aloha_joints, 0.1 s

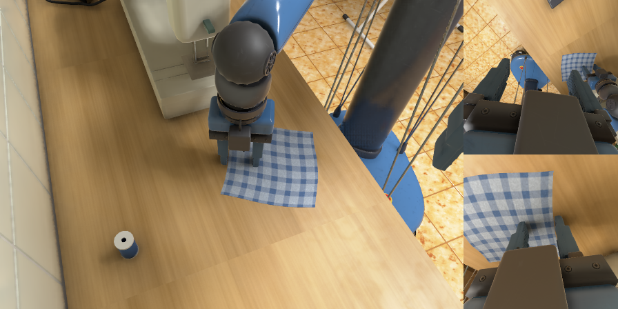R joints 5 16 67 1 -85 -24, 520 -251 13, -2 3 -100, 32 -95 -3, 44. L joints -20 47 68 0 -115 20, 639 11 309, 0 0 -100, 0 -100 0, 94. Torso joints 845. Camera 862 -135 535, -53 -21 -82, -40 92 3
[-0.352, 0.828, 1.181, 0.000, -2.009, 0.352, 1.00, 0.094, 0.277, 1.178, 0.025, -1.475, -0.423, 0.47, 0.845]

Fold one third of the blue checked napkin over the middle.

[-0.352, 0.828, 1.182, 0.000, -2.009, 0.352, 1.00, 0.079, 0.267, 1.207, 0.025, -1.494, -0.417, 0.36, 0.845]
